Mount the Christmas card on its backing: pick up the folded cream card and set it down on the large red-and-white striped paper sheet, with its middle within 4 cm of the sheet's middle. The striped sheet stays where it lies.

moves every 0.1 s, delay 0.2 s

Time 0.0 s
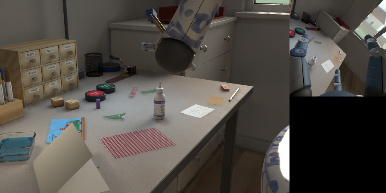C518 R519534464510506599599487491142t500418647i571541647m429541647e552462382

hold
R496501498498499501500t500506500i495497500m505497500
R490503496496497502500t500512500i490494500m510494500
R484506492493495503500t500511500i490494500m510494500
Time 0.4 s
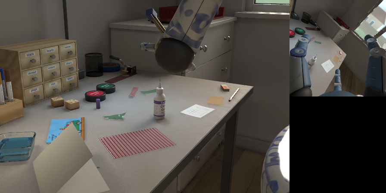C518 R519534464510507599599487491142t500418647i570541647m430541647e552462382

R479508488490494505500t500509499i491495499m509495499
R477509483487492506500t500506500i491495500m509495500
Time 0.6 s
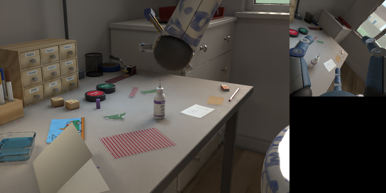C518 R516535463507510599599488494129t500427647i563536647m437536647e553462382

R477511478485491507500t500505500i490495500m510495500
R478512474485491507500t500506500i490494500m510494500
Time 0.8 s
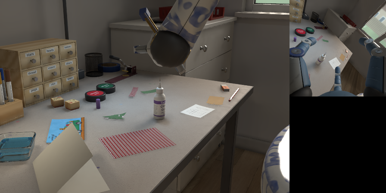C518 R511538461502518598600492500118t500433647i558533647m442533647e555461381

R479512471485491507500t500507500i490494500m510494500
R481512469485490507500t500508500i490494500m510494500
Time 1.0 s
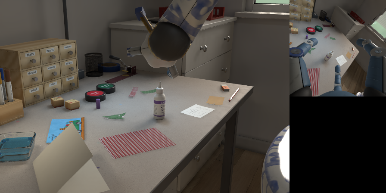C518 R505541454492531595600499508103t500437647i550529647m450529647e560459380

R484512467484490507500t500508500i490494500m510494500
R486513466484490507500t500508500i490494500m510494500
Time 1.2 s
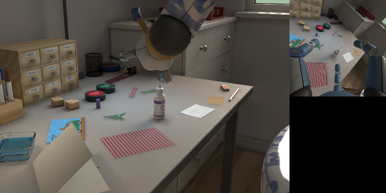C518 R502543450486537592599504513094t500440647i546526647m454526647e561459379

R488513465484491507500t500508500i490494500m510494500
R489513464484491507500t500508500i489494500m511494500
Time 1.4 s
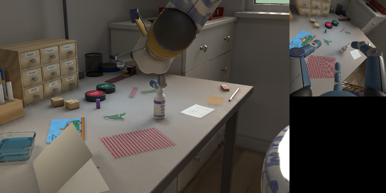C518 R497547441476548584597512521078t500447647i538522647m462522647e567457378

R490513464484490507500t500511500i495497500m506497500
R491513465485490507500t500512500i495497500m505497500
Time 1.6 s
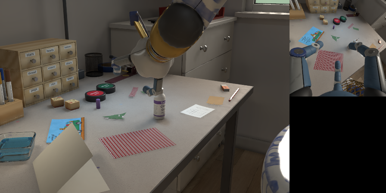C518 R495549435470554579595518524069t500451647i534519647m466519647e569457378

R492514466485491507500t500512500i497498500m503498500
R491515467484491506500t500501499i497498499m503498499
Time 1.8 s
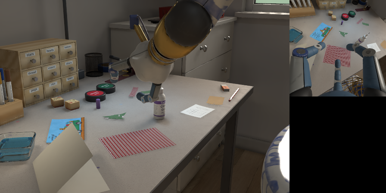C518 R493552427461560570592526528058t500457647i530517647m471517647e572456378

R491515469484490507500t500509497i487492495m513492495
R491514472484490507500t500504500i499500500m501500500
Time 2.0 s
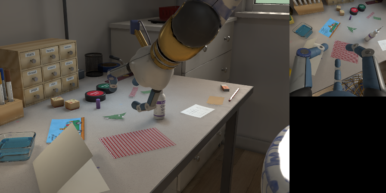C518 R490556418452566558588536532049t500464647i527516647m473516647e575456377

R491515474485490507500t500503501
R490514479485491507500t500499501i502501501m498502501
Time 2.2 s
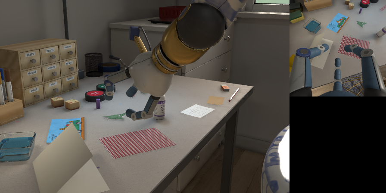C518 R488559413446568550584542533039t500467645i522512645m479512645e576456377

R490514484486492506500t500501501i503501501m497501501
R491513488487492505500
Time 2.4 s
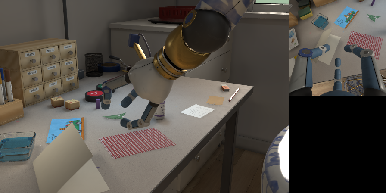C518 R486562408440570539580550534043t500468646i525514646m476514646e576456377

R490512491488492505500t500501500
R490511493489493505500i501501500m499501500
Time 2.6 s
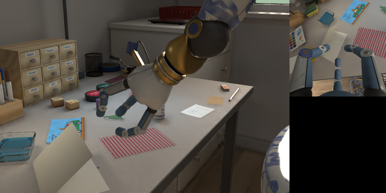C518 R483564404435570529576556533043t500469647i525514646m475514646e574456378

R491509495491495504500
R494506497493496503500
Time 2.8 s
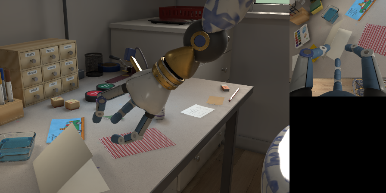C518 R481567403431570520572562532045t500469647i526515647m474515647e571456379

hold
hold
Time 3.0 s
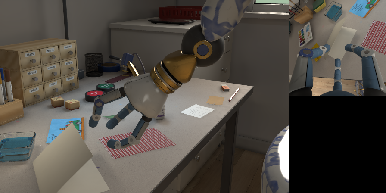C518 R480569401429569514569565531045t500469647i526515647m474515647e567457381

R499500499
hold
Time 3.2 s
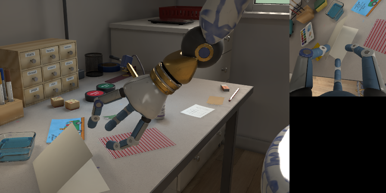C518 R479569401428569511568566531045t500469647i527515647m474515647e566458383

hold
R493503503t500504500i497498500m503498500e492503507
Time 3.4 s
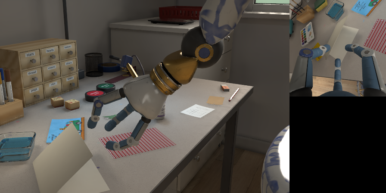C518 R479569401428569511568566531045t500469647i527515647m474515647e566458383

R486508505t500505500i496498500m504497500
R480512506499500501500t500505500i496498500m504497500
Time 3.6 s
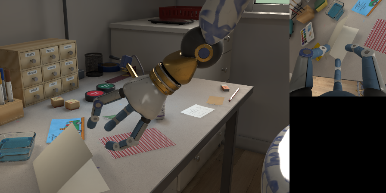C518 R479569401428569511568566531045t500469647i527515647m474515647e566458383

R478514505500499501500t500505500i496498500m504498500
R476515504t500505500i496497500m505498500e473512514
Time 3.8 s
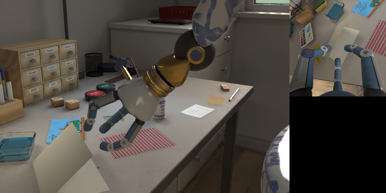C518 R474572403428568511568567531037t500474647i523513647m477513647e560460386

R476515502t500505500i496497500m505498500
R480512501t500505500i496497500m504497500
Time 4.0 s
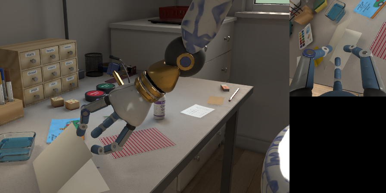C518 R469575404428568510567567531032t500477647i521512647m479512647e554462389

R483509500t500505500i495498500m504497500
R488506501t500505500i495498500m504497500
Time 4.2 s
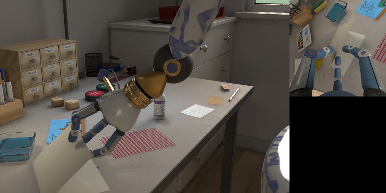C518 R465578404428568510567567532026t500480647i519510647m482511647e549465391

R493505500t500505500i495498500m505498500e494505508
R497502500t500505500i495497500m505498500e498503507
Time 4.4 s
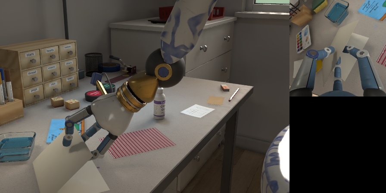C518 R462579404428568511567567531021t500482647i517510647m484509647e548466391

R499500500499500500500t500505500i495497500m505497500e499501503
Ri495497500m504497500
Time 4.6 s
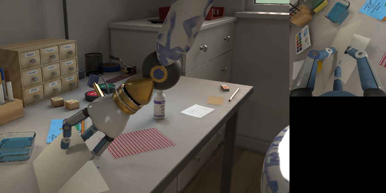C518 R461580404428568511567567531015t500486647i514508647m486508647e546467392

Rt500503499i495497498m505497498
Rt500501500i498499500m502499500
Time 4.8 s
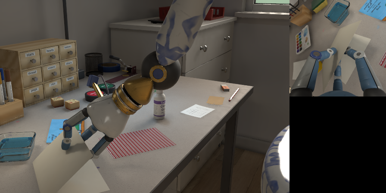C518 R461580404428568510567567531007t500489647i510506647m490506647e546467393

hold
hold
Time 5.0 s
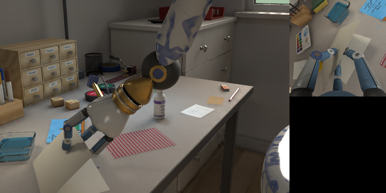C518 R461580404428568510567567531004t500490646i508505646m491505646e546467393

hold
R501494501
R502487501
R503476502
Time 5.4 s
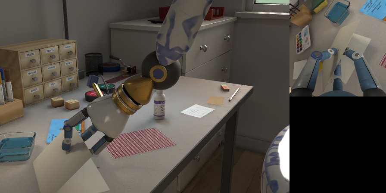C518 R461580404428568510567567531004t500490647i509505647m491505647e546467393

R504469504e530486499
R506465507e535486502
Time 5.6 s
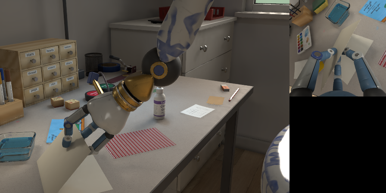C518 R462577405428568510567567531005t500490647i509505647m491505647e551464392

R507465509e535488502
R506472509t500501499e528492503
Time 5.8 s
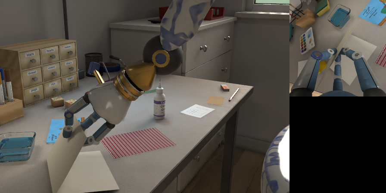C518 R462572405428568510567567531005t500489647i509505647m491505647e554463392

R506480509e521495504
R503490506e512498503
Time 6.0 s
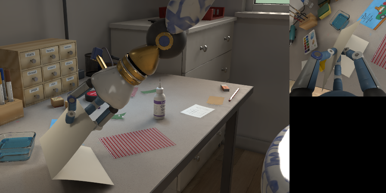C518 R464564407428568510567567531005t500490647i509505647m491505647e562460392

R501496502t500501500e504499502
Re500500501
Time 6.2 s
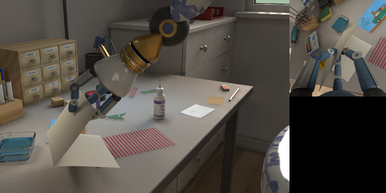C518 R465560409428568510568567531004t500490646i509505647m491505647e566459393

Rm500499499
hold
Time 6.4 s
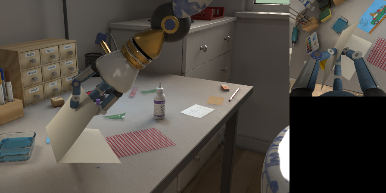C518 R465559409428568510568567531004t500490646i509505647m491505647e567459393

hold
Ri500499499
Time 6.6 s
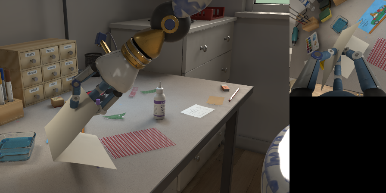C518 R465559409428568510568567531004t500490647i509506647m491505647e567459393

hold
hold
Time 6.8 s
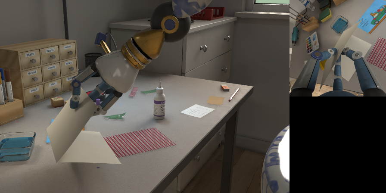C518 R465559409428568510568567531004t500490647i509506647m491505646e567459393

hold
hold
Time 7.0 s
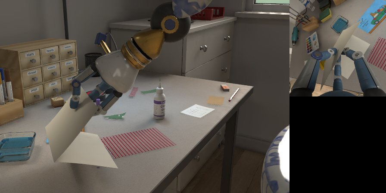C518 R465559409428568510568567531004t500490647i508505647m491505646e567459393

Rt500501499
hold
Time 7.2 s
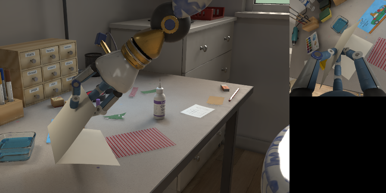C518 R465559409428568510568567531004t500490647i509505646m491505646e567459393

hold
hold
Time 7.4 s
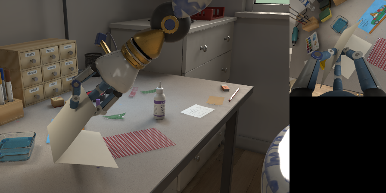C518 R465559409428568510568567531004t500490647i509505646m491505646e567459393

hold
Rm500499500
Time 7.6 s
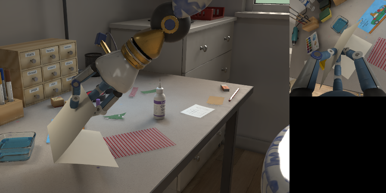C518 R465559409428568510568567531004t500490646i509505646m491505646e567459393

hold
hold
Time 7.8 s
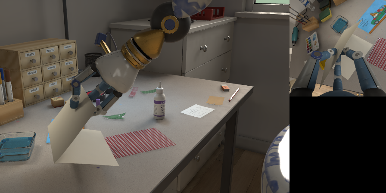C518 R465559409428568510568567531004t500490646i509505646m491505646e567459393

Rt500502500
hold
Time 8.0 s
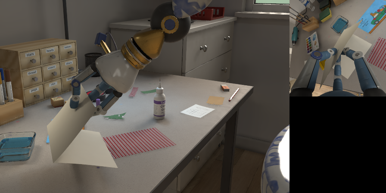C518 R465559409428568510568567531004t500490646i509505646m491505646e567459393

Ri501499501
Rm500499500
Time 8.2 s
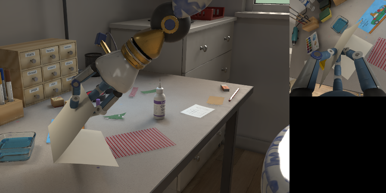C518 R465559409428568510568567531004t500490646i509505646m491505646e567459393

hold
hold
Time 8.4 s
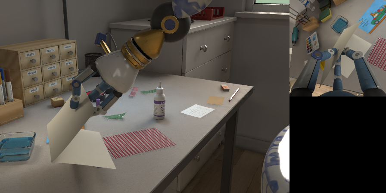C518 R465559409428568510568567531004t500490647i509505647m491505647e567459393

Rt500501499
hold
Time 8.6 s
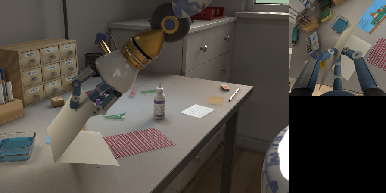C518 R465559409428568510568567531004t500490647i509505647m491505647e567459393

Ri500499499
hold
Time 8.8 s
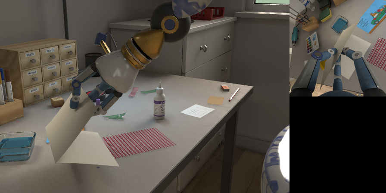C518 R465559409428568510568567531004t500490647i509505647m491505647e567459393

Ri499499499
hold
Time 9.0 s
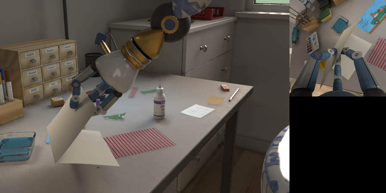C518 R465559409428568510568567531004t500490647i509505647m491505647e567459393

hold
hold
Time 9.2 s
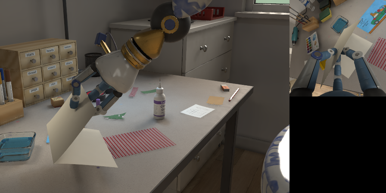C518 R465559409428568510568567531004t500490647i509505647m491505647e567459393

Ri499500500
hold
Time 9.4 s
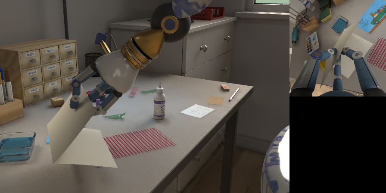C518 R465559409428568510568567531004t500490647i509505646m491505647e567459393

hold
hold
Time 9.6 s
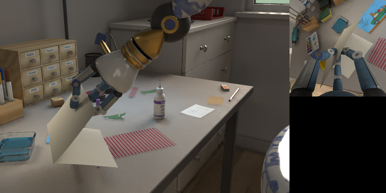C518 R465559409428568510568567531004t500490647i509505647m491505647e567459393

hold
hold
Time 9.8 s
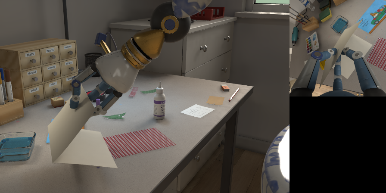C518 R465559409428568510568567531004t500490647i509505647m491505647e567459393

hold
hold
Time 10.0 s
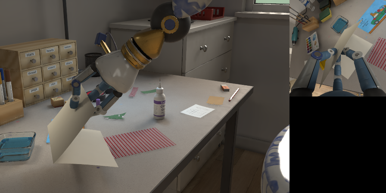C518 R465559409428568510568567531004t500490647i509505647m491505647e567459393

hold
hold
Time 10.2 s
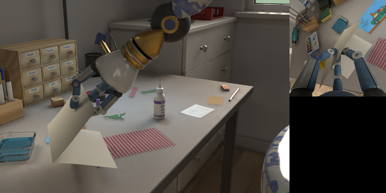C518 R465559409428568510568567531004t500490647i509505647m491505647e567459393

hold
hold
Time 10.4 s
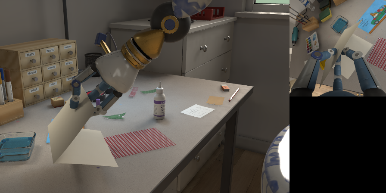C518 R465559409428568510568567531004t500490647i509505647m491505647e567459393

hold
R500500499e502501507
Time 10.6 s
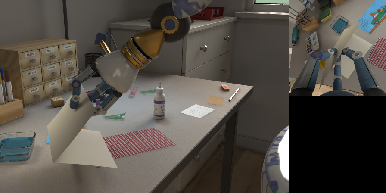C518 R465559409428568510568567531004t500490647i509505647m491505647e567459393

Ri499499499e503502512
R500499500e504502513
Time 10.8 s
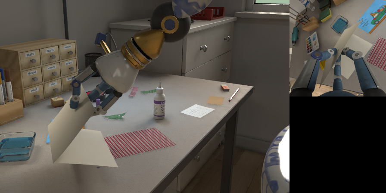C518 R465559409428568510567567531004t500490647i509505647m491505647e567459393

Rm501499500e504503514
Re504503515
